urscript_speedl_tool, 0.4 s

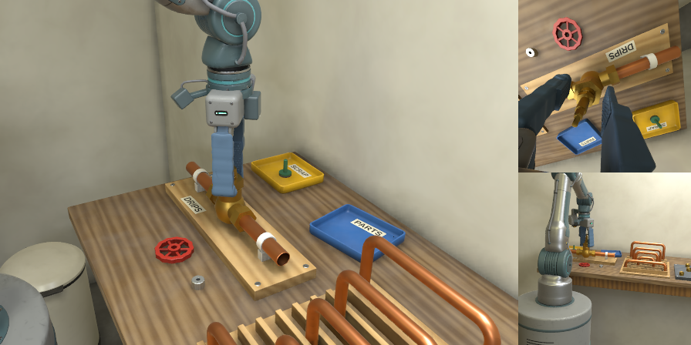R -42 368 709, 1 100 -1, 15 0 99, 53. Camera 458, 0 46 89, 100 0 0

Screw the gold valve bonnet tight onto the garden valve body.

speedl(in_tool([0.046, -0.027, -0.001, 0.01, 0.01, -2.22]), a=5)
rq_move(104)
